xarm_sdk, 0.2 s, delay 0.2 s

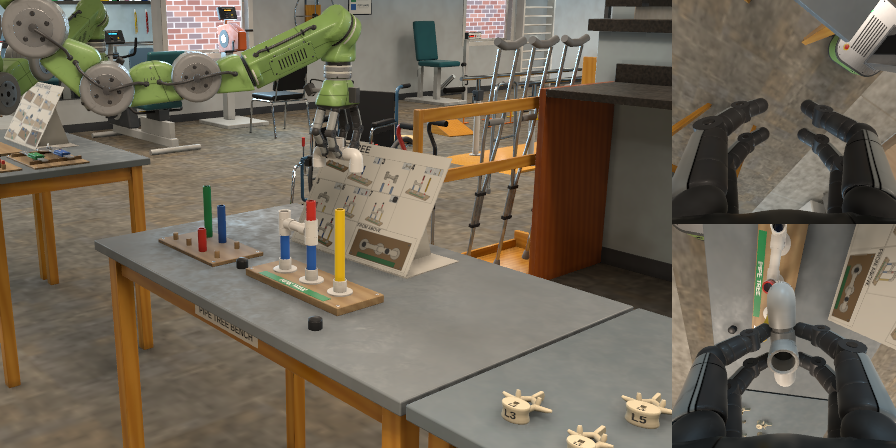R 603 -466 1167, -1 0 -100, 99 17 -1, 21, tips 18 -19 146, 18 18 146, -18 18 145, -18 -19 146. L 507 460 1186, 0 0 -100, -88 -47 0, 33, tips 18 25 146, 18 -25 147, -18 -24 147, -18 24 147. Base. Camera -532 -1754 1467, 64 73 -26, 75 -66 0
right.set_servo_cartesian([602.8, -465.8, 1166.7, -179.7, -0.1, 99.6])
right.set_gripper_position(141)
right.move_thumb(18.4, -19.4, 145.6)
right.move_index(18.4, 17.6, 146.1)
right.move_middle(-18.4, 18.3, 145.5)
right.move_ring(-18.4, -18.8, 145.9)
left.set_servo_cartesian([507.3, 459.9, 1185.9, -179.9, -0.2, -62.1])
left.set_gripper_position(225)
left.move_thumb(18.0, 24.7, 146.1)
left.move_index(18.4, -24.7, 146.6)
left.move_middle(-18.4, -24.4, 146.7)
left.move_ring(-18.4, 24.2, 146.7)
base.move(0.0, 0.0, 0.0)

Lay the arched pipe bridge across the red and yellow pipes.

right.set_servo_cartesian([605.6, -470.6, 1144.1, -180.1, -0.2, 89.5])
right.set_gripper_position(43)
right.move_thumb(18.4, 3.3, 135.1)
right.move_index(18.4, -16.3, 128.3)
right.move_middle(-18.4, -13.5, 129.1)
right.move_ring(-18.4, 14.2, 128.7)
left.set_servo_cartesian([507.2, 459.5, 1186.5, -179.9, -0.1, -62.1])
left.set_gripper_position(224)
left.move_thumb(18.0, 24.9, 146.1)
left.move_index(18.4, -24.6, 146.6)
left.move_middle(-18.4, -24.5, 146.7)
left.move_ring(-18.4, 24.3, 146.6)
base.move(0.0, 0.1, 0.0)
